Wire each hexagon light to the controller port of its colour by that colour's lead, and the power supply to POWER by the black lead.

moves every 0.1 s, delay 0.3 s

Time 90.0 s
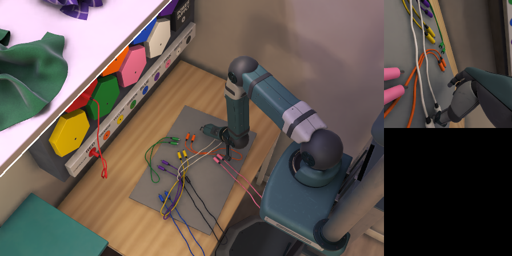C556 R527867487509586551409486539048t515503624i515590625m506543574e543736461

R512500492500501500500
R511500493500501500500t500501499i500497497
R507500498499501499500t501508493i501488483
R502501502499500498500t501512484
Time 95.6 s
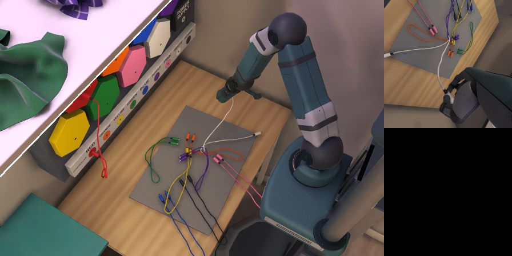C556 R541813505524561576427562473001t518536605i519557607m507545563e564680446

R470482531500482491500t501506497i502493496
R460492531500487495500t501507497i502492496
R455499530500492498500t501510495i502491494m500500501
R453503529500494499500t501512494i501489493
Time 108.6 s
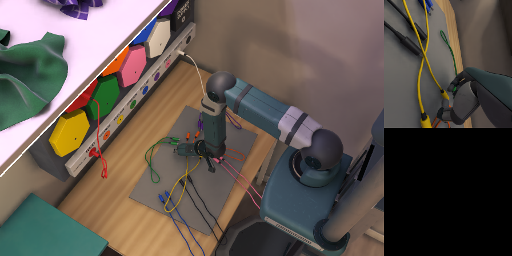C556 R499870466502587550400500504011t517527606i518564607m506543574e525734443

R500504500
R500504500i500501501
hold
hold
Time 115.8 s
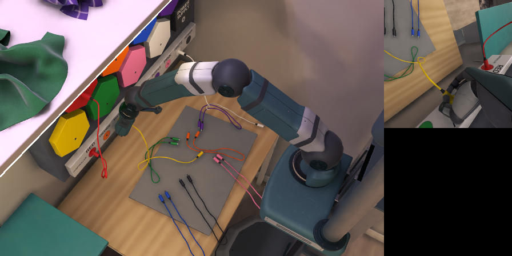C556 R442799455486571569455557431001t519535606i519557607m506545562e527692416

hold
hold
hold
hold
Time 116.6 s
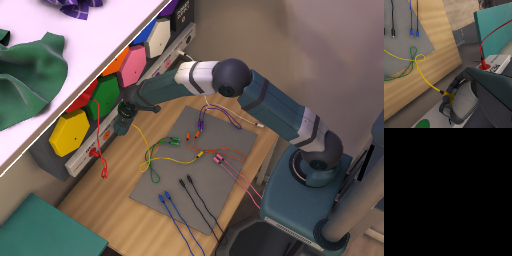C556 R442798454485571568455557431001t518535606i519557607m506545563e527692416

hold
hold
hold
hold
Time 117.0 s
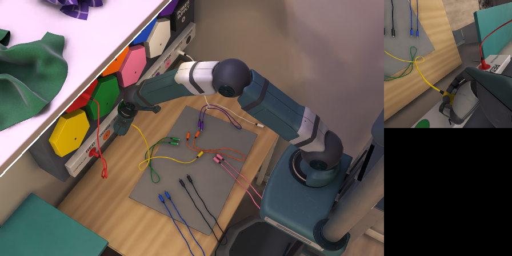C556 R442798454485571568455557431001t518535606i519557607m506545563e527692416

hold
hold
hold
hold
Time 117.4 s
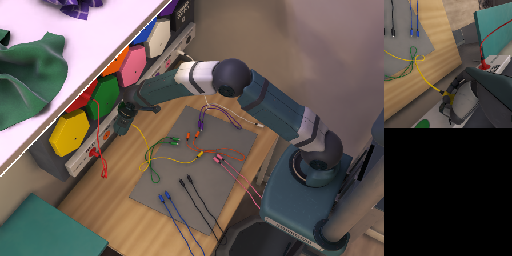C556 R442798454485571568455557431001t518535606i519557607m506545563e527692416

hold
hold
R501500499
R503501499
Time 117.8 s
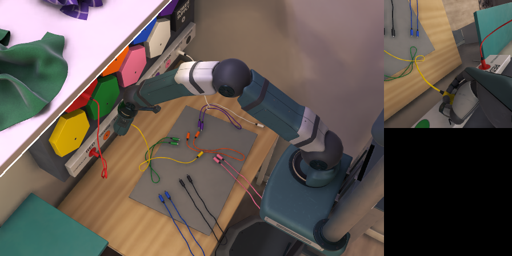C556 R442798454485571568455557431001t518535606i519557607m506545563e527692416

R505507501
R505513504
R504511503
hold
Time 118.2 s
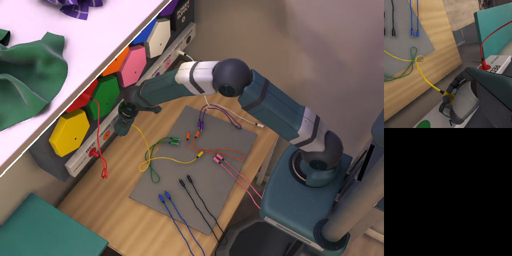C556 R442798454485571568455557431001t518535606i519557607m506545563e528691416

hold
R500499500
hold
hold
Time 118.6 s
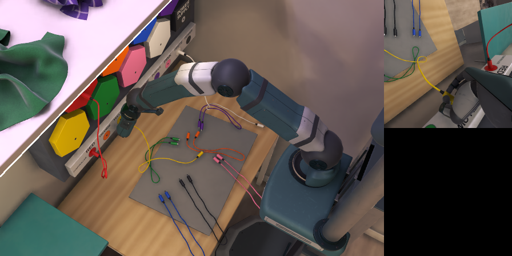C556 R444802455486571569455557431001t518535606i519557607m506545563e527693417

hold
hold
R500500501501496497500
R499499503501493494500
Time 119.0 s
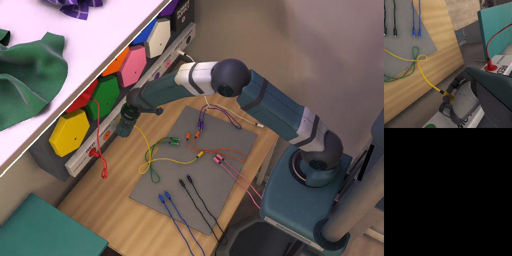C556 R444802455486571569455557431001t518535606i519557607m506545563e527693417

R498499503500495495500
hold
R499500501
R498500501500500500500
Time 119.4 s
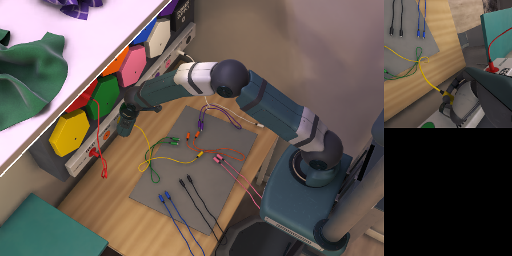C556 R443802456485571569461559430001t518535606i519557607m506545563e526694417

R498500502
R498500502
R498500501
R498501500
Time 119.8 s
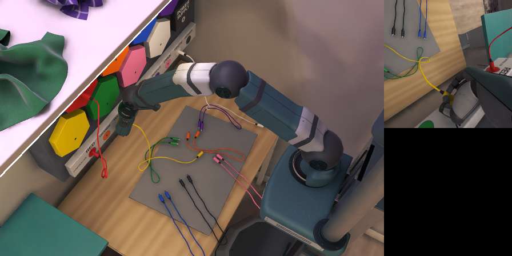C556 R443802456486572568463560429001t518535606i519557607m506545563e526695417

R498500500
R499499500
R500498499t500508496
R500497498t500510494i502490493
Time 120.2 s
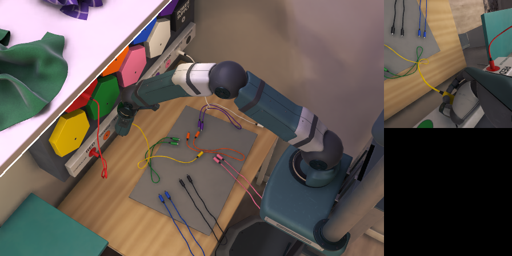C556 R442802457486572568463560429001t518535607i519557607m506545563e525696418

R499496498t500512493i503488492
R499495498t500514492i503486491
R499495498t500515491i503485489
R499497498t500513493i503486491
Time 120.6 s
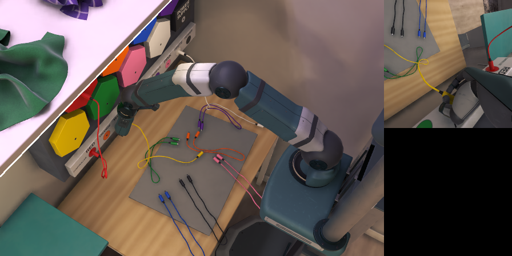C556 R442801456486572568463560429001t519535606i518557607m506545563e525695417

R499497498t500509495i502490493m500500499
R499496498t499506497i501492495
R498496498500500500500
R498496498
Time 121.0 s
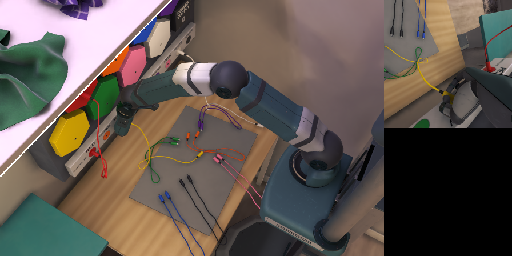C556 R441800455485572568463560429001t518535606i519557607m506545563e526694417

hold
hold
R500500500
hold
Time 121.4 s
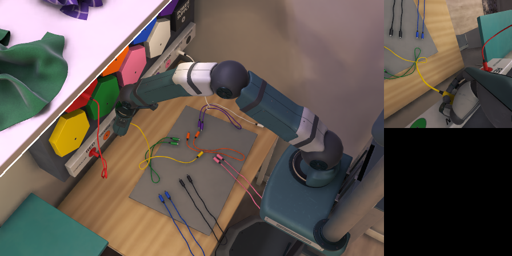C556 R441798454485572568463560429001t518535606i519557607m506545562e526694416

hold
hold
hold
hold
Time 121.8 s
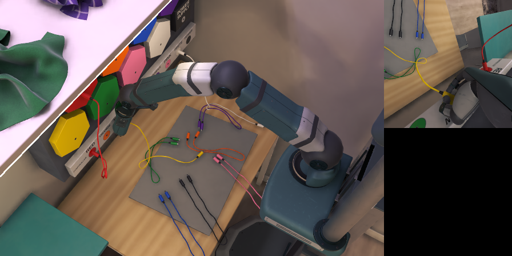C556 R441798454485572568463560429001t518535606i519557607m506545562e526693416

hold
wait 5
R501500499
R503501500
R506507504
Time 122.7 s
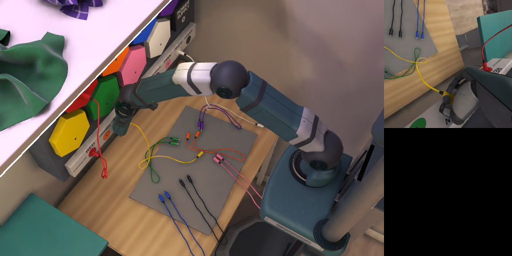C556 R441798454485572568463560429001t518535606i519557607m506545562e526693416

R508513508
R506511506
hold
R500499500500500500500
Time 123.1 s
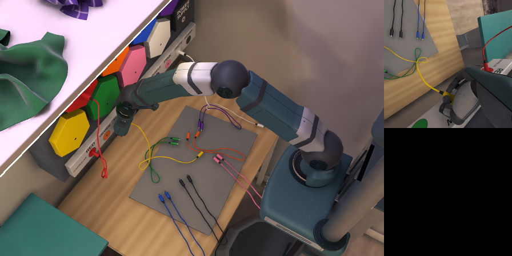C556 R442798454485572568463560429001t518535606i519557607m506545562e526693416

hold
hold
hold
hold
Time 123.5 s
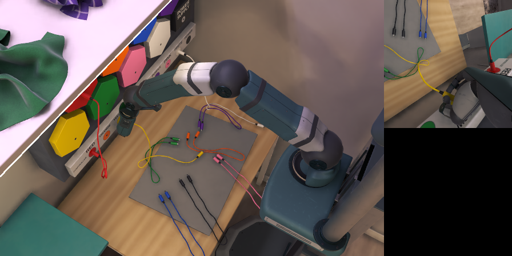C556 R443802456485572568463560429001t518535606i519557607m506545562e526694417

hold
hold
hold
R499501500500503503500
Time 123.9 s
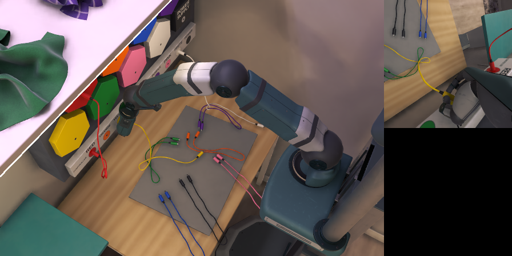C556 R443802456486572568463560429001t518535606i519557607m506545562e526694417

R498501501500505505500
R499500501500504503500
R499500501
R498500501
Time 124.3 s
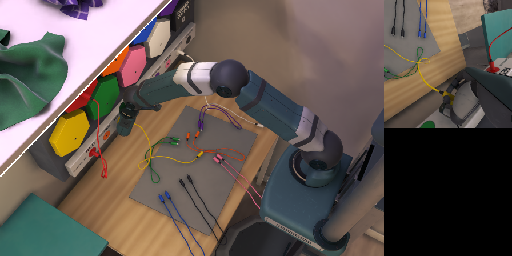C556 R443802456485571568462560429001t518535606i519557607m506545562e526694417

R498500501500500500500
R498500502
R498500502
R498500501
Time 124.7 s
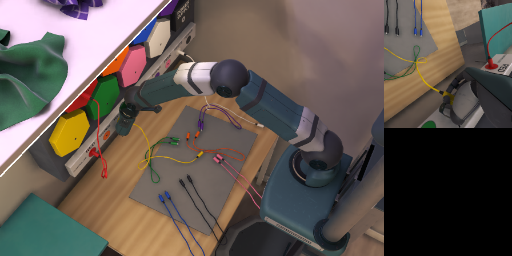C556 R442802457486571569457558431001t518535606i519557607m506545562e526694417

R497501500
R498500500t501509496i502491494m500500501
R498498500t501511495i502489493
R499498500t501513493i502487491
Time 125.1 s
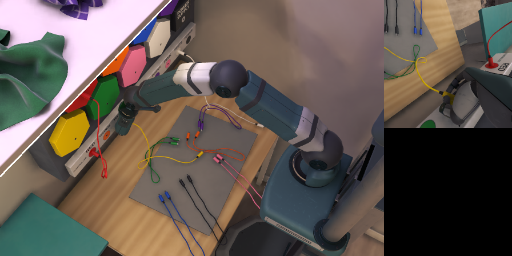C556 R442802457486571569457558431001t518535606i519557607m506545562e526695418

R500497499t501515492i502486490
R500497498t501517491i502484489
R500497498t502516491
R500498498t501512494i502488492m500500499
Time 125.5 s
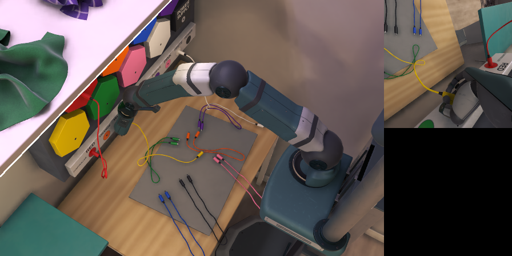C556 R441802457486571569457558431001t518534606i520557607m506545563e526695418

R500498497t501508497i501492495
R500497497t501507497
R500496498
R500496498
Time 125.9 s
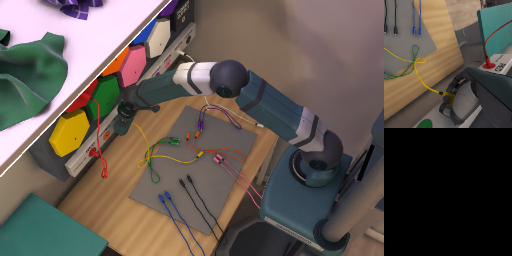C556 R441800456486571569457558431001t518535606i520557607m506545563e526694417

R499497498
R498497498500500501500
R498496498
hold
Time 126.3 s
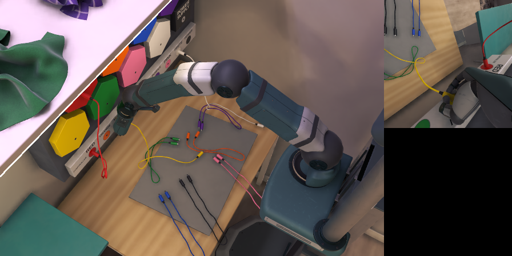C556 R441799455486571568457558431001t518534606i519557607m506545562e526693416

hold
hold
hold
hold
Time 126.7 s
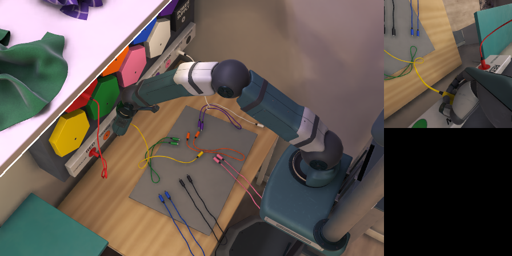C556 R440798454485571568456557431001t518534606i519557607m506545562e527692416

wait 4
R501500499
R503501499
R506508503
R507515507
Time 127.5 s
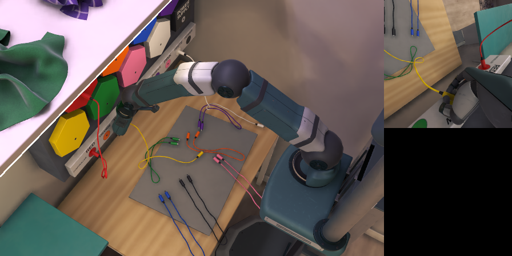C556 R440798454485571568456557431001t518534606i519557607m506545562e527692416

R505512506
R502504503500500500500
hold
hold
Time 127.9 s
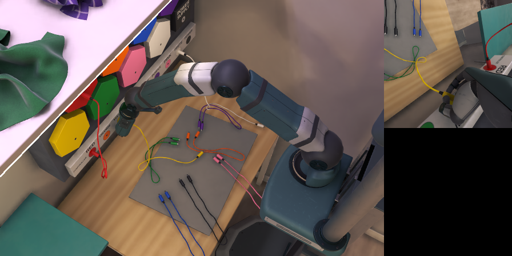C556 R443802456485571569456558431001t518534606i519557607m506545562e527693417

hold
hold
hold
R500500499
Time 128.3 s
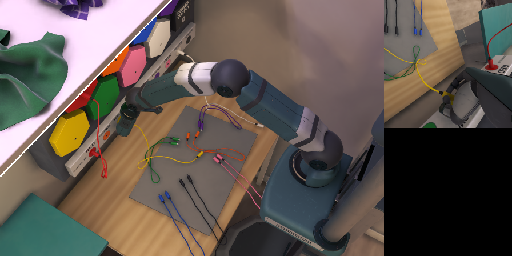C556 R443802456485571569456558431001t518534606i519557607m506545562e526693417

hold
R499500501500499498500
R499500503500498497500
R499500503500498498500
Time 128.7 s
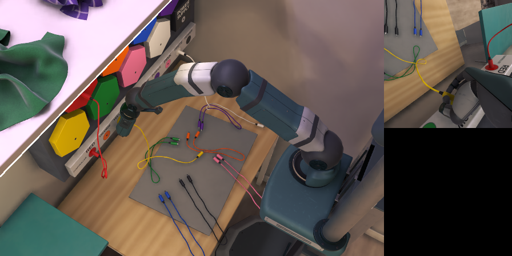C556 R443802456485571569456558431001t518534606i519557607m506545562e526693417

R498500502
R498499501
R498499501
R498500502
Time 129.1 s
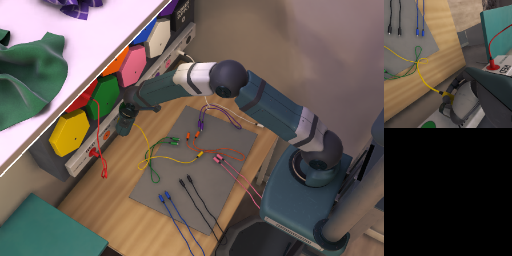C556 R443802457486571569459559430001t518534606i519557607m506545562e526695418

R498500503
R498500501
R498501500t500508496m500500501
R498501500t499510495i502490494
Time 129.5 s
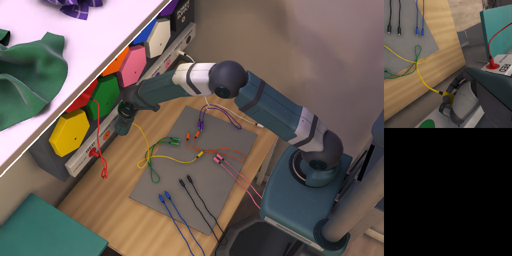C556 R442802457486571569460559430001t518534606i519557607m506545562e525695418

R498499500t500512493i503488492
R499498500t500514492i503487491
R500497499t501516491i504485489
R500497498t501518490i504483488
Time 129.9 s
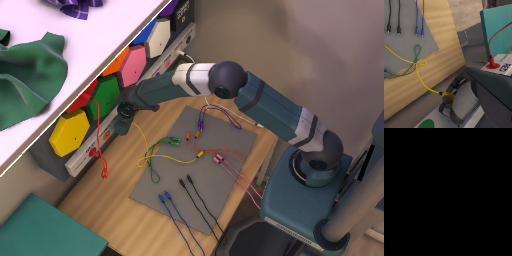C556 R441802457486571569459559430001t518534606i519557607m506545563e525696418

R500497498
R500497497t501515492i503486490m500500499
R500497497t500510495i502489493
R500496497t500507497i502492495
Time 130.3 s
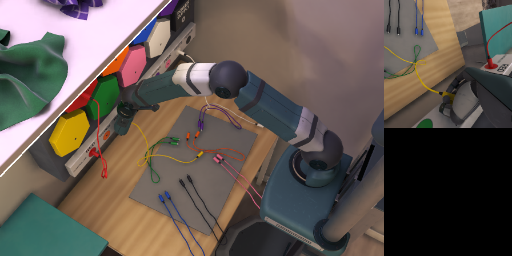C556 R441801457486571569459559430001t518535606i519557607m506545563e525695418

R500496498
R500496498
R500497497
R499497497
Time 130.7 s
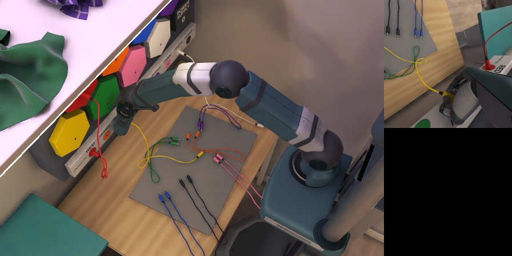C556 R441800456485571568459559430001t518535606i519557607m506545562e526694417

R498496498500500500500
hold
hold
hold
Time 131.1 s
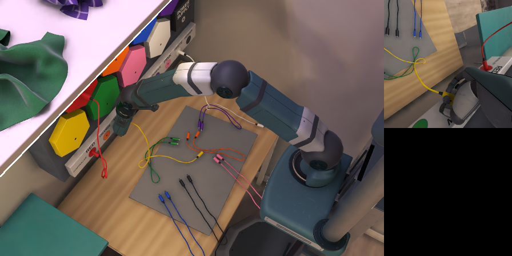C556 R441798454485572568460559430001t517535606i520557607m506545562e526693416

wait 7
R501500499
R503501500
R506507504
R509513509
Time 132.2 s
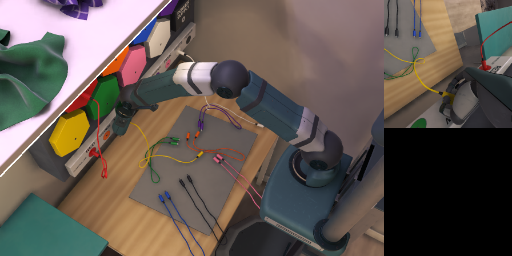C556 R440798454485572568460559430001t517535606i520557607m506545562e526693416

R506511507
R502504503500500500500
hold
hold
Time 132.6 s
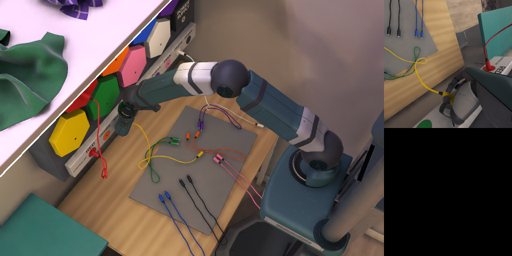C556 R443801456486571569459559430001t517535606i520557607m506545562e526693417

hold
R500500500
Rt501507496m500500501
hold
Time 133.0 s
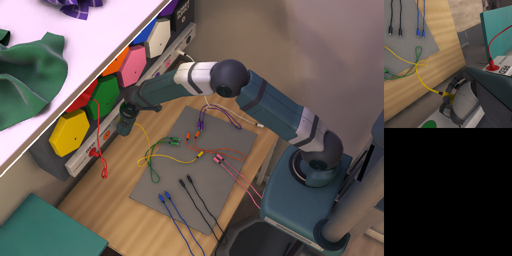C556 R443802457486571569459559430001t517535606i520557607m506545562e526694418

hold
R499500500500503503500
R498501501499507506500
R498501501499506505500
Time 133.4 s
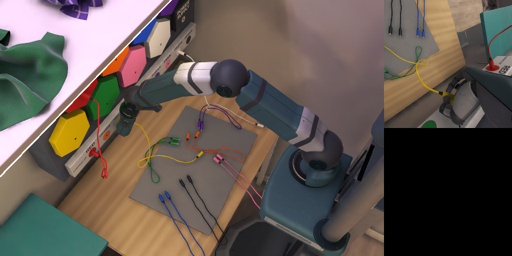C556 R443802457486571569459559430001t517534606i520557607m506545562e526694417

R498500501
R498500501
R498500501
R498500502
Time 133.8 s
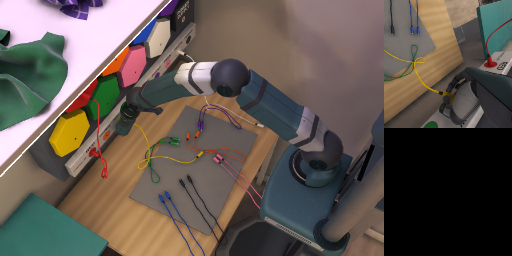C556 R443802457486571569452556432001t518534606i520557607m506545563e527693418

R498499503
R498500502
R497501500500500501500t502509496i501491495
Rt502511494i501490493
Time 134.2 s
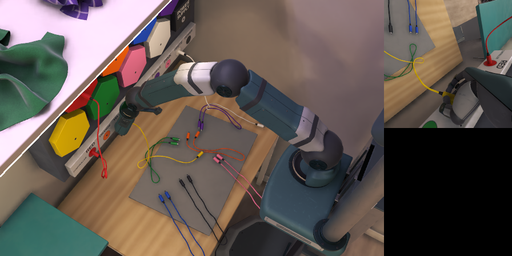C556 R442802457486571569451556433001t518534606i520557607m506545563e526694418

R498499500t502513493i501488492
R499498500t502515492i502486491
R499497500t502517491i502485490
R499496499t502518490i502484489
